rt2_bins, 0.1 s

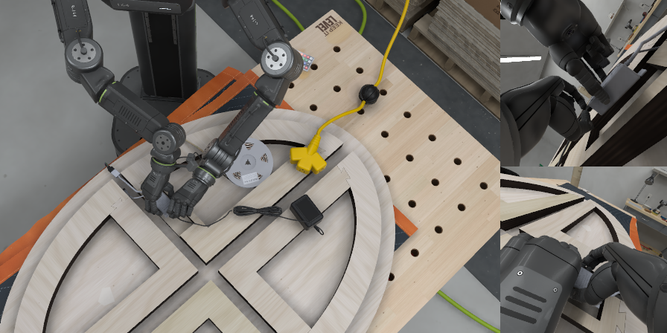R 666 103 78, 22 26 -94, 77 -64 1, 34, tips 12 15 104, 19 62 105, 5 62 105, -9 36 47, -18 35 42. L 700 138 76, 68 -20 -70, -52 54 -66, 0, tips 15 -30 90, 16 -45 92, 6 -37 53, -9 -36 47, -18 -35 43. Camera 1195 257 1643, -39 4 -92, -5 100 6

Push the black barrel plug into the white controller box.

0 128 128 128 128 128 128 196 128 128 128 128 128 128 128 128 128 128 128 128 128 128 128 129 129 129 128 128 128 255 128 128 128 129 129 128 128 128 128 128 128 128 128 128 128
